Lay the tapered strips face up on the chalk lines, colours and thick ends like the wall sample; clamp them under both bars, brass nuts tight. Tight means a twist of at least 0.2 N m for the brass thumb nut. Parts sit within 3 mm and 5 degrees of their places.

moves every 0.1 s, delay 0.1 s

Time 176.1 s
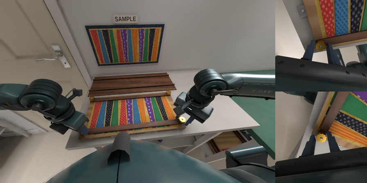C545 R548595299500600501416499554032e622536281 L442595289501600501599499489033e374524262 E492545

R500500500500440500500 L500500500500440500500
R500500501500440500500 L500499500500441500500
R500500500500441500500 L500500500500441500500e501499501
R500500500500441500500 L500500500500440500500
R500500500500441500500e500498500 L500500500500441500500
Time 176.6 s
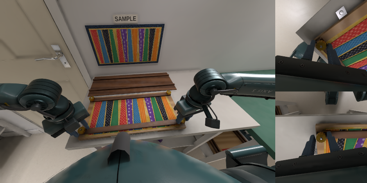C545 R548595299500600500414500449032e622536281 L442595289500600501554499584033e374523262 E492545

R500500500500440500500 L500500500500440500500
R500500500500441500500 L500500500500440500500e500497500
R500500500500441500500 L500500500500441500500
R500500500500440500500 L500500500500441500500
R500500500500440500500e500498500 L500500500500440499500e501498499
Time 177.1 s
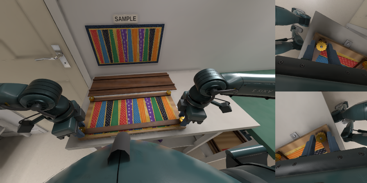C545 R548595299500600501498501400032e622535282 L442594289499600501457499590033e374522263 E492545

R500500500500441500500 L500500500500441500500
R500500500500440500500 L501500499499440500500
R500500500499440500500 L501500500499440500500e502499502
R500500500500441500500 L500500500500440500500
R500500500500441500500e500496500 L500500500500441500500
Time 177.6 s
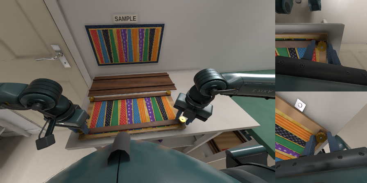C545 R548595299500600500594500465032e622535282 L442594289500600500401500489033e374522263 E492545

R500500499500441500500 L500500500500441500500e501498500
R500500500500440500500 L500500501500441500500
R500500500500442500500 L501500500499442500500
R500500500500453500500 L501501500499452500500e501498501
R500500500500468500480 L500500500500469501480
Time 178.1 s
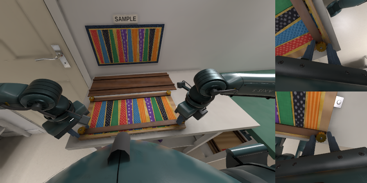C545 R548595299500600500580500559032e622534282 L443595289501600500455500411033e374522263 E492545

R500500500500494500500 L500500500500495500500
R500500500500519500500 L500500500500519500500
R499500500500540500500 L500500500500540500500
R499500500500554500500 L500500500500554500500e500500501
R499500500500559500500 L500500500500559500500
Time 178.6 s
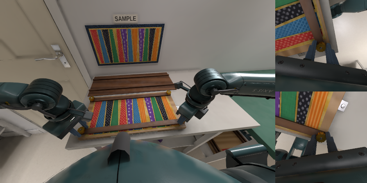C545 R548595299500600500583500556026e622535282 L443594289500600500450500413026e374521263 E492545

R499500500500559500500 L500500501501559500500e500500500
R499500500500560500500 L500500501501560499500
R499500500500560500500e499497501 L501500502501560499500e500500500
R499500500500560500500 L501500502501560499500
R499500500500559500500 L502500502501560499500
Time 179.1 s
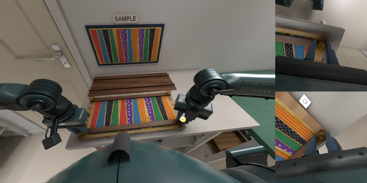C545 R548595299500600500587500450026e622535282 L442595288499600500400499505026e374522263 E492545

R500500500500560500500 L502500502501561499500e501500500
R500500500500560500500 L503500502500560499500
R500500500500560500500e501499500 L503500501500560499500
R500500500500559500500 L503500501500560498500
R500500500500560500500 L504500500500561498500
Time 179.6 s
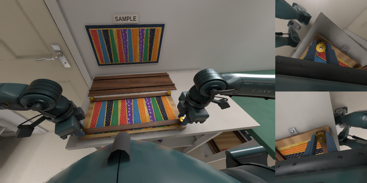C545 R548595299500600500494500400026e622535282 L441595289498600500460499592026e374522263 E492545

R500500500500560500500e500498500 L504500500500560498500e500500499
R500500500500560500500 L504500499500561499500e500498500
R500500500500559500500 L504500498500561499500
R500500500500560500500 L504500498499560499500
R500500500500560500500 L504500497499560499500e501500501
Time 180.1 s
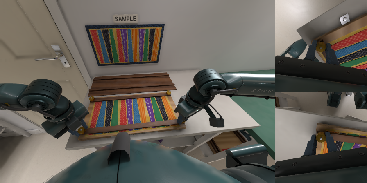C545 R548595299500600500407500462026e622535281 L441595289499600502566500575026e374523262 E492545

R500500500500560500500 L503500497499561499500e499500499
R500500500500560500500 L502500496499561499500
R500500500500559500500 L502500496499560499500e500500499
R500500500500557499500 L501500496499558500500
R500500500500548499500 L501500496499548500500
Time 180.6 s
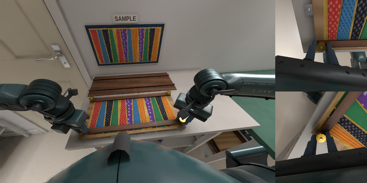C545 R548595299499600500433499574026e622536281 L442595289500600502593500464026e374523262 E492545

R499500500500532500510 L500499496499532500510
R499500500500506500507e499496501 L500499496499507500507
R499500500500481500500 L500500499499481500500
R500500500500460500500 L500501500499460500500e501497501
R501500500500447500500 L500500500500447500500
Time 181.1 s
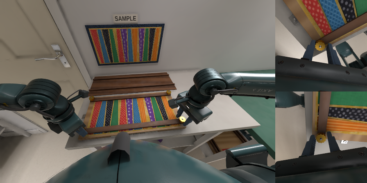C545 R548595299500600501452499588033e622535282 L442594289501600501582500443033e374524262 E492545

R501500500500441500500 L500500500500441500500
R500500500500441500500 L500500500500440500500e501498501
R500500500500440500500 L499500501499440500500
R500500500500440500500 L500500500500441500500
R500500500500440500500 L500500500500440500500e501498500
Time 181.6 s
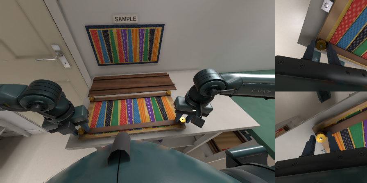C545 R548595299500600500401500490033e622536282 L442595289500600501584499554033e374524262 E492545

R500500500500441500500e500497500 L500500500500441500500
R500500500500440500500 L500500500500440500500
R500500500500441500500 L500500500500441500500
R500500500500441500500 L500500500500440500500
R500500500500441501500 L500500500500441500500e500498500
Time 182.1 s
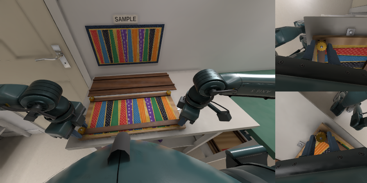C545 R548596299500600500465500406033e622536282 L442595289500600501489499599033e374523263 E492545

R500500500500440501500 L500500500500441499500
R500500500500440500500e500498500 L501500500500440500500
R500500500500441499500 L501500500499440500500e502498502
R500500500500441500500 L500500500500441500500
R500500499500440500500 L500500500500440500500e500498499
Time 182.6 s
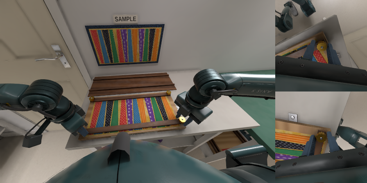C545 R548595299500600500569500428033e622535282 L442595289500600500406500534033e374522263 E492545

R500500499500440500500e500498500 L500500500500440500500
R500500500500441500500 L500500500499441500500
R500500501500441500500 L500500500499441500500
R500500500500441500500 L501500500500441500500e502499501
R500500500500442500500e498498501 L501500500500443501500
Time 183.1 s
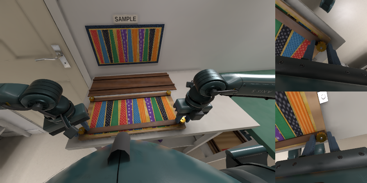C545 R548595299500600500598500520033e622535282 L442595289500600500421500439033e374522263 E492545

R501500500500452500500 L500500500500453500500
R500500500500466500500 L500500500500466500500
R500500499500482499500 L500500500499481500500
R500500500500494499500
R500500500500499500500 L500501500500499500500
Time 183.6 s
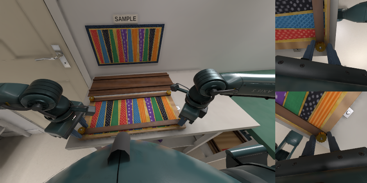C545 R548595299500600500558500581033e622535282 L443595289500600500484500401033e374521263 E492545

R500500500 L500500500
L500500500
R500500500500502500480 L500500500500502500480
R500500500500513500500 L500500500500513500500
R500500500500526500500 L500500500500526500500
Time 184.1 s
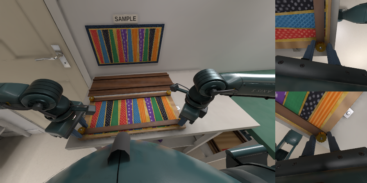C545 R548595299500600500558500581032e622535282 L443595289500600500484500401028e374521263 E492545

R500500499500541500500 L500500500500541500500e501498501
R499500500500553500500 L499500500500553500500
R499500500500559500500e499498501 L499500501501559500500
R499500500500559500500 L500500501501559499500e500500499
R499500500500559500500 L500500502501559499500
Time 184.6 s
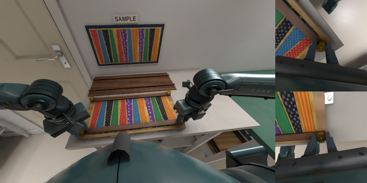C545 R548595299500600500599500515025e621535282 L442595288500600500418500443026e374522263 E492545

R499500500500559500500 L500500502501560499500
R499500500500560500500 L501500502501560499500e500501500
R499500500500559500500 L501500502501559499500
R499500500500559500500 L502500502501559499500
R500500500500560500500e500498501 L502499502501560499500e500500499
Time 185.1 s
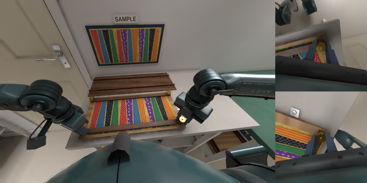C545 R548596299500600500557500418025e622535282 L442595288499600500412499548026e374522263 E492545

R500500500500560500500 L502499501500560499500
R500500500500559500500 L502499501500560499500
R500500500500560500500 L502499500500560499500e501499500
R500500500500559499500 L502499500500559499500
R500500500500560499500 L502499499500560499500
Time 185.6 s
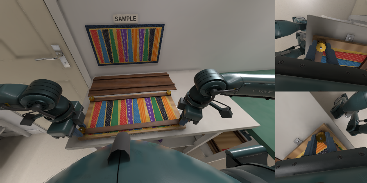C545 R548595299499600500451500413025e622535281 L442595289499600501505499600025e374523262 E492545

R500500500500560500500e499498501 L502499499500560499500e500500499
R500500500500559500500 L502499499500559499500
R500500500500559500500 L502499498500559499500
R500500500500559500500 L502499498499559499500e500500500
R500500500500557499500 L501499498499557500500
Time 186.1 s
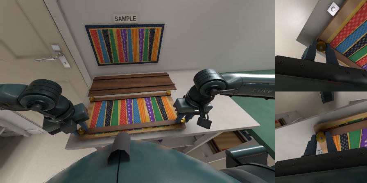C545 R548595299499600500400499505025e622535281 L442595289500600501592500540025e374523262 E492545

R500500500500544499500 L501499498500544500500
R500500500500529500500 L501499498500529500500
R500500500500487500500 L500500500500487500500
hold
hold
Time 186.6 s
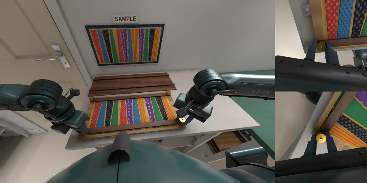C545 R548596299500600500417500555025e622536282 L442595289500600501599500488025e374524262 E492545

hold
hold
R500500500500512500500 L500500500500512500500e499497499
R500500500500524500500 L500500500500524500500
R500500500500526500500 L500500500500526500500
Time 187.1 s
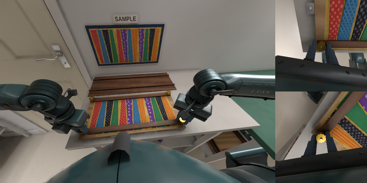C545 R548596299500600500419500558025e622536282 L442595289500600501599500484025e374524262 E492545

R500500500500522500500 L500500500500522500500
R500500500500514500500 L500500500500514500500
hold
hold
R500500500500502500525 L500500500500501500525
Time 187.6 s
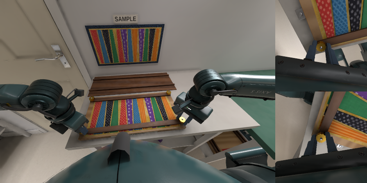C545 R548596299500600500436500576025e622537282 L442595289500600501592500460025e374524262 E492545

hold
R500500500500501500500
hold
hold
hold
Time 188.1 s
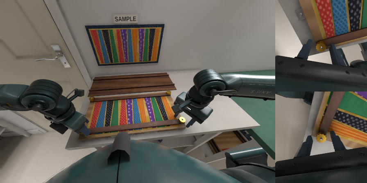C545 R548596299500600500437500577050e622537282 L442595289500600501591500459050e374524262 E492545

R500499500 L500499500
R500494500 L500494499
R500487500 L499487499
R502474500e501488497 L498474500e498487491
R507463501 L494463500
R523463502 L478462497
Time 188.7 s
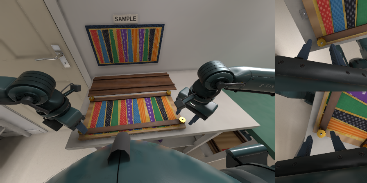C545 R549587299500600500437499577050e622534281 L441587289500600501591500459050e373521260 E492545

R539471504 L461470495
R545483504 L454483494
R543494504 L457495495
R530500503 L471500497
R514501502 L486501499
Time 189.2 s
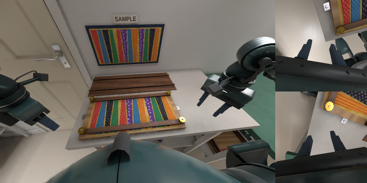C545 R570576301499600500437499578050e631536259 L421576287501600501591500459050e365528236 E492545

hold
hold
hold
hold
L500500500
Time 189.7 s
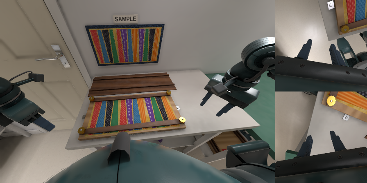C545 R571577302500600500437500578050e631536258 L420576287500600501591500459050e365529236 E492545

hold
hold
hold
hold
hold
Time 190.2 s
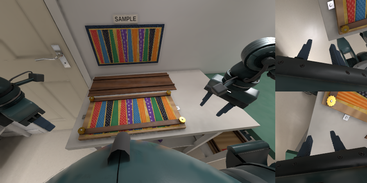C545 R571577301500600500437500578050e631536258 L420576287500600501591500459050e365529235 E492545

done
